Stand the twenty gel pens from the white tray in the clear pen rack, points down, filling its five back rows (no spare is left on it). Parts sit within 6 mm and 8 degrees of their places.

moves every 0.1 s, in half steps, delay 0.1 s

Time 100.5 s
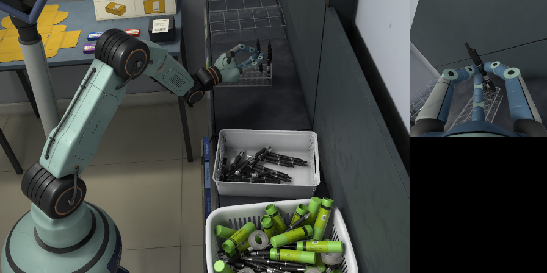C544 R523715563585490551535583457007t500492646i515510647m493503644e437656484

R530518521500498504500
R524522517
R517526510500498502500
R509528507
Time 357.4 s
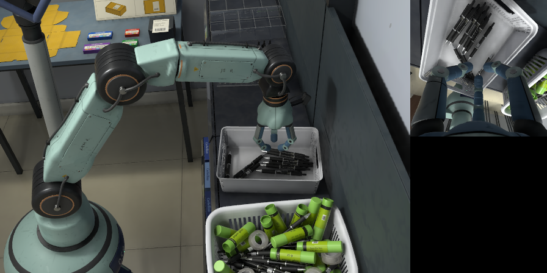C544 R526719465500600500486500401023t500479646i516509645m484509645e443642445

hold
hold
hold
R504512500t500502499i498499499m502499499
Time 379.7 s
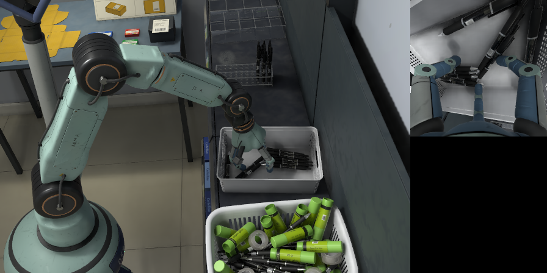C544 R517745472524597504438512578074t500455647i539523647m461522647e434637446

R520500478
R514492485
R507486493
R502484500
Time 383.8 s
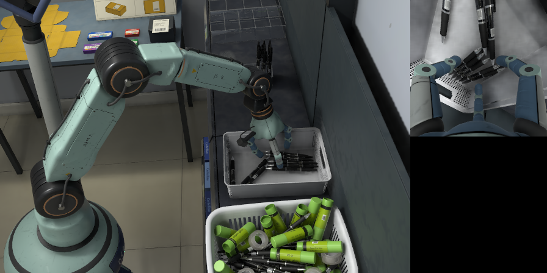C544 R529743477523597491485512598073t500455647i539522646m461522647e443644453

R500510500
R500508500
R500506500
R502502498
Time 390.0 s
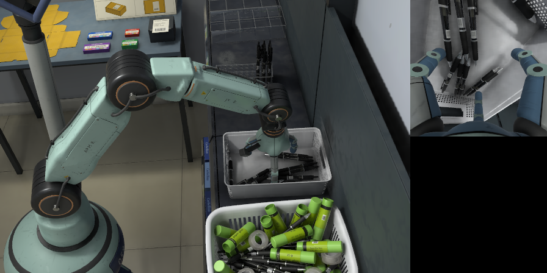C544 R526742472500598517501483598128t500428646i562536646m438536646e448646445

R500490500
hold
hold
hold
R500496500
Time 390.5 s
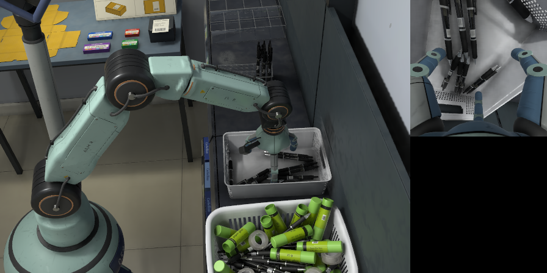C544 R526741472500598518501482598128t500428646i562536646m438536646e447646445

R500488500
R502470500500502500500
R502454500500504502500
R508444503498516504500
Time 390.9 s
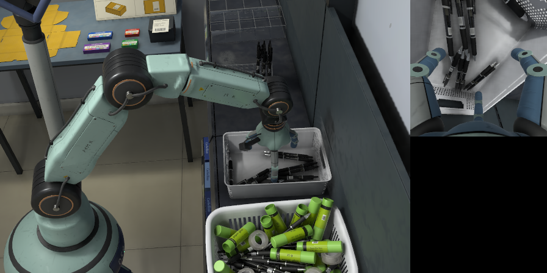C544 R526735472500598517503483598128t500428646i562536646m438536646e446644445

R513440505495532506500
R521450508491554509500
R529462513489574511500
R535474516487586509500
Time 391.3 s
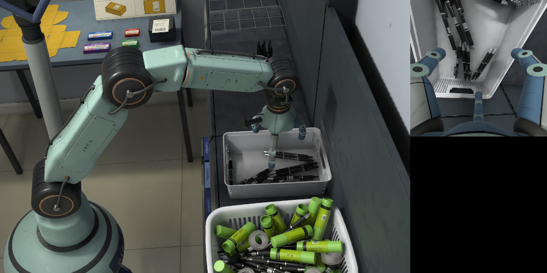C544 R530724474499599512541490591128t500428646i562536646m438536646e448646447

R537480516487594507500
R533484514487590505500
R527486511490576503500
R519490508492556499500
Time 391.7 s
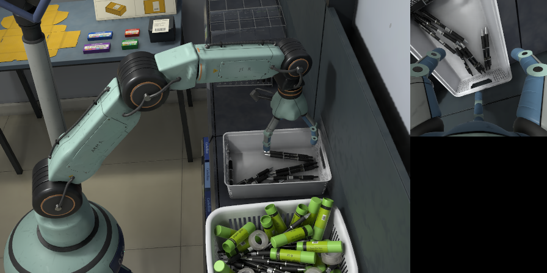C544 R537720476499600502587500549128t500428646i562536646m438536646e454653451

R512494505496536498500
R506496503498518500500
hold
hold
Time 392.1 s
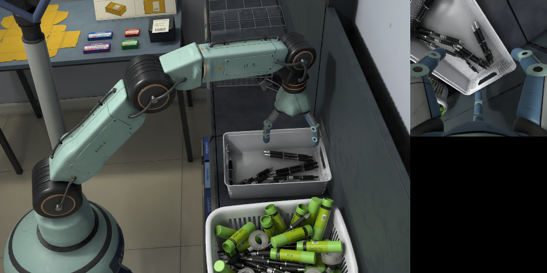C544 R539719477499600500594501533128t500428646i562536646m438536646e456655452

hold
R490512497496508502500
R481528494492520503500
R467548490485534506500
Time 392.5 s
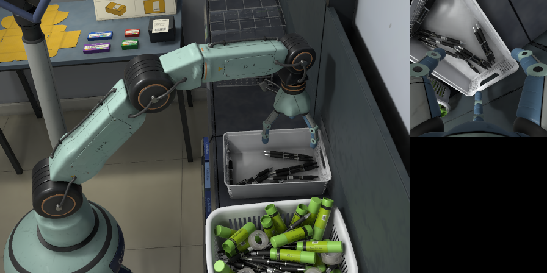C544 R537722476498600497596503526128t500428646i562536646m438536646e455654453

R457564489479544508500
R463572490481536506500
R475574491488524503500
R489584491487512505500i485496506
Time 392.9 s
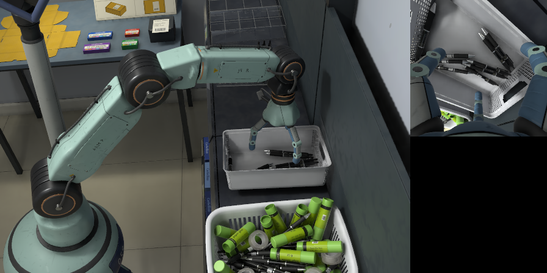C544 R529735474493599489600507500134t500428646i571539643m438536646e454653454

R500560498
R498532498i497499501
R495516491i500500501
R496516483
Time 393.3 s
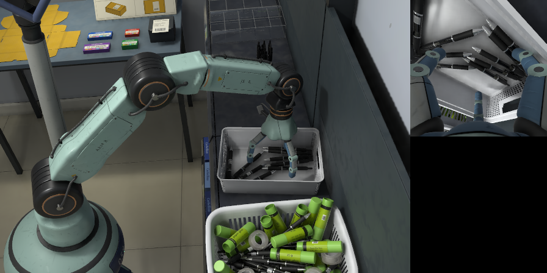C544 R529743473493599487600507498130t500428646i565538645m438536646e455655454

R496512479i497498502
R496504481495500506500i494497502
R497498488i492496503
R499492494i492495502
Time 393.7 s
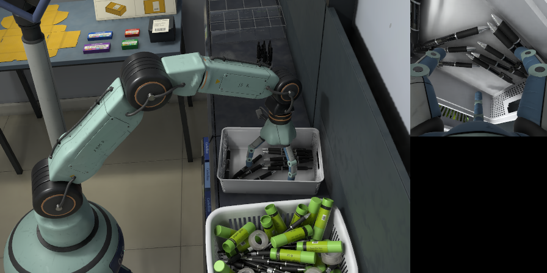C544 R528743469492599487600508498129t500428646i564537646m438536646e454654453

R500488498
R500490500i497498501
Ri502501500
hold
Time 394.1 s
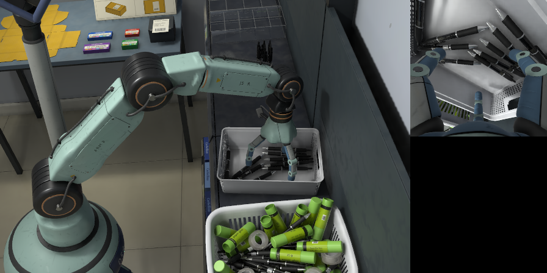C544 R528741469491599485600509498126t500428646i560535647m438536646e454654453

hold
R500498500t500506500i497498499m506497500
R500494500t500513500i491495499m511494500
R500488500m511494500
R500480502t500508500i490494500m511494500
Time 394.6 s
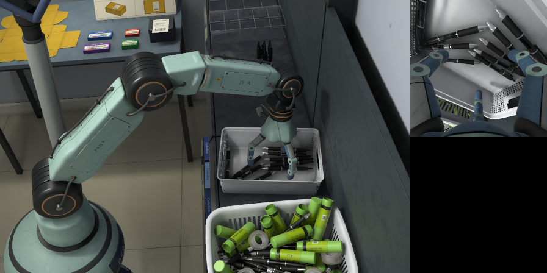C544 R528740469491599485600509498108t500438647i554531646m446531646e454654453

R500468502t500504500i489494500m511494500
R500458500t500504500i489494500m511494500
R500454498500494500500t500505500i490494500m511494500
R498456498502486502500t500508500i490494500m510494500
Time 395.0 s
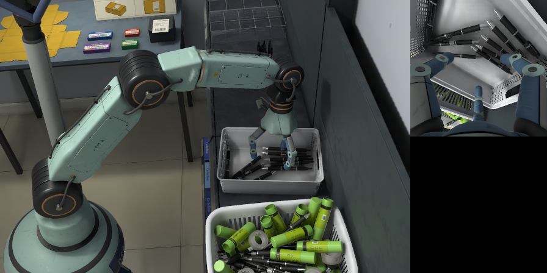C544 R528732469492599485600509500086t500444647i543525646m458524646e452652452

R496462496504474504500t500509500i490494500m510494500
R495472493506462505500t500509500i490494500m510494500
R495484491508452505500t500511500i490494500m510494500
R493490491510444505500t500512500i490494500m510494500
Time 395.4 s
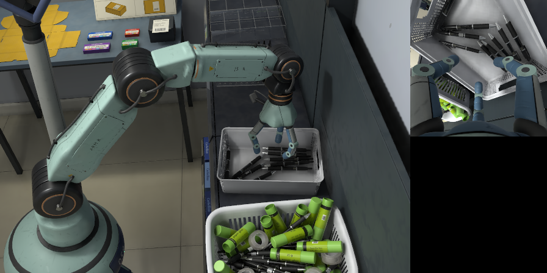C544 R527725468492599487596511527061t500455647i531518647m470518646e450649451

R493492489508442505500t500512500i490494500m510494500
R493494489508440505500t500512500i491495500m506497500
R493494491508440505500t500512500i496497500m504497500
R493494491508440505500t500512500i496498500m503498500
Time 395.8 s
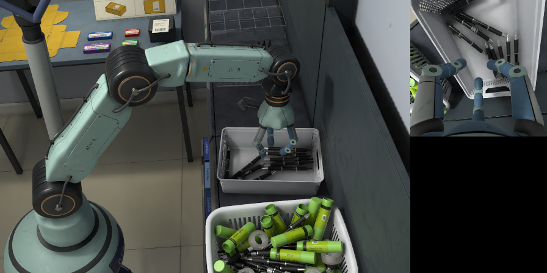C544 R525724466494599491574510566037t500470647i521512647m479513647e447646449

R493492491508440503500t500502499i495497498m505497498
R493492491508440503500t500504500i498499500m502499500
R491494489506440503500t500503499i497498499m503498499
R493494489506440501500t500507498i494497498m506497498
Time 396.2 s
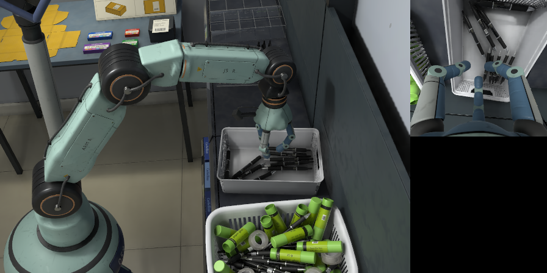C544 R524722464496600494537507593028t500476646i518510646m482510646e444643447

R493492491506442501500t500501500i499500500m501500500
R493492491506440501500t500502500i496498499m504498499
R493494491506440501500t500498502i504502502m496502502
R493494491504442498500t500499501
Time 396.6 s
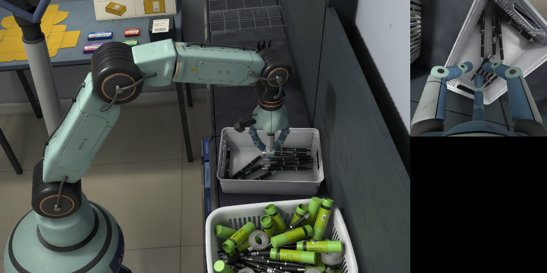C544 R522721462498600498494502600021t500479646i515509645m485509645e441641445

R493494491504446498500
R495494491504456498500
R497496494502468498500
R496498498500480500500
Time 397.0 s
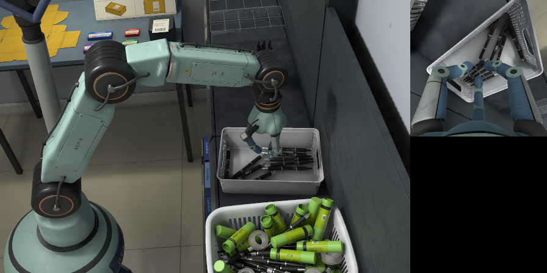C544 R521720461500600500461500592027t500478647i519511647m481511647e438639443

R498498500500490500500
hold
R500500500
hold
R500502500t500501500i499499500m501499500
R494512501500496500500t500504499i494497498m505497498
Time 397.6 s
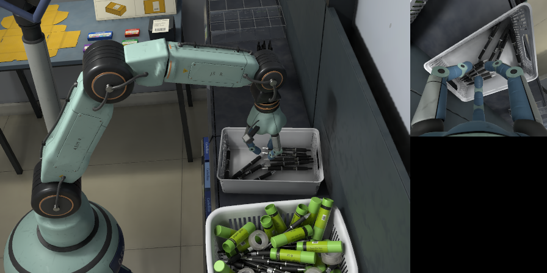C544 R521719461500600500457500590027t500478647i519511647m481511647e438639443

R486526501500490500500t500501500i499500500m501500500
R476546501500482500500t500504499i495497498m505498498
R467566505500476500500t500499500i501500500m499501500
R461576504500474500500t500500501i501500501m499500501
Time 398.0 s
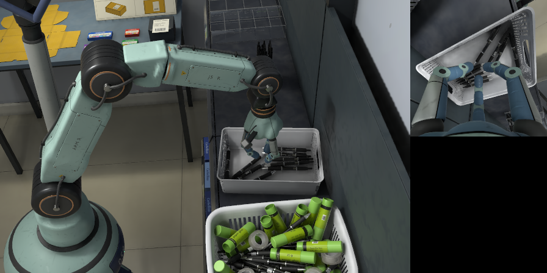C544 R517727461500600500448500586020t500481646i515509646m485509646e436638443

R463576504500476500500i502501501
R474568501500484500500
R486556501500490500500t500501500
R494540499
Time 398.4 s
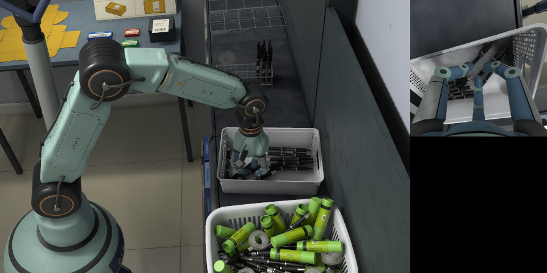C544 R510743462500600500436500577023t500480647i517509647m483510647e437638444

R498526500
R500516500
R500510500
hold
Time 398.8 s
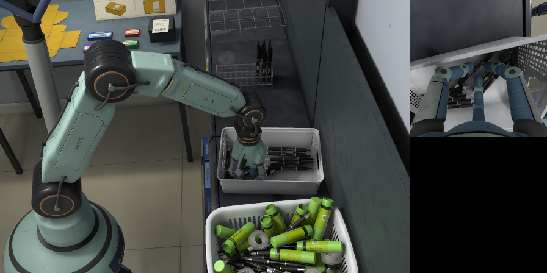C544 R510748462500600500435500576022t500481647i517510647m483509647e439639444

hold
Rt500501500i496497500m505498500
hold
Ri496497500m505497500
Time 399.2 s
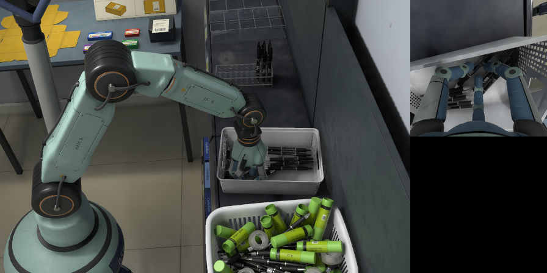C544 R510748462500600500435500576020t500481647i515509647m485509647e439639444

Ri495497500m505497500
Ri495497500m505497500
Ri495497500m505497500
Ri495496500m505497500
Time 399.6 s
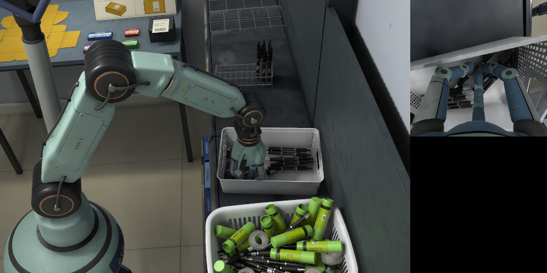C544 R510748462500600500435500576013t500481647i511507647m490506647e439639444

Ri495496499m505497499
Ri495496499
Rt500503499i498498499m502499499
Rt500507497i495496496m506497496
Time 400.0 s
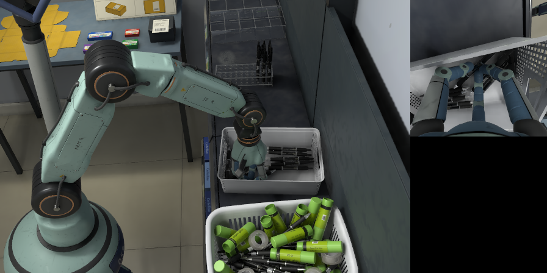C544 R510748462500600500435500576008t500480647i508505647m494503647e439639444

R500504500t500510496i491494494m510495494
Rt500510496i490493494m510494494
hold
hold
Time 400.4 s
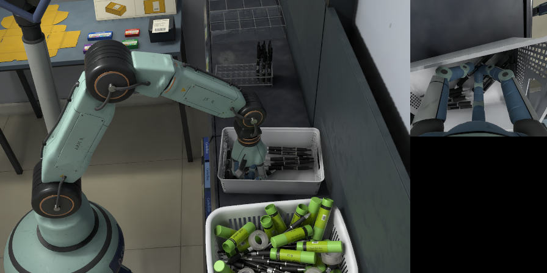C544 R510748462500600500435500576005t500482647i507505646m495503646e439639444

hold
R500500500
R500494500
R500480500
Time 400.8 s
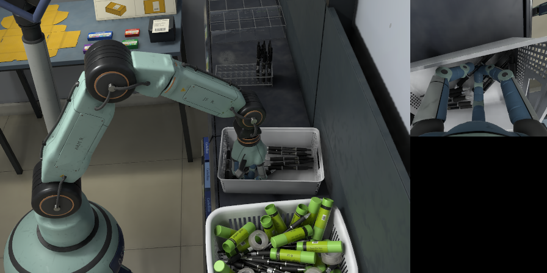C544 R510748462500600500435500576005t500482647i506505646m495503646e438639444

R502456500t500507497i492495495m508496495
R502432500
R500414500t500503499i491497495m510497495
R498414500t500501502i497500501m502502501
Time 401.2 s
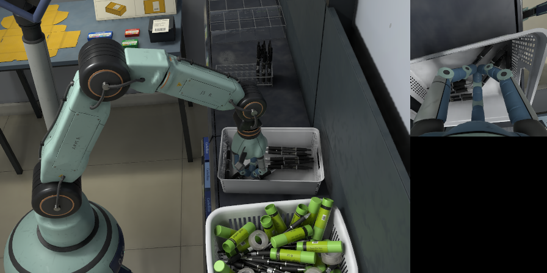C544 R510737462500600500435500576000t500488645i506502646m495500646e433636443

R500434500
R500460500t500502501
R500482500t500505500
Rt500505500
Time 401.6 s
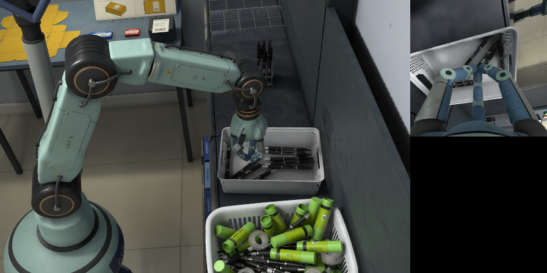C544 R510724462500600500435500576001t500489647i507503648m494502648e430634442

Rt500505500m503500499
Rt500503499i496498498m504499498
R500500500t500504498i492496496m507497496
R506496505500504500500t500501498i495497497m504498497
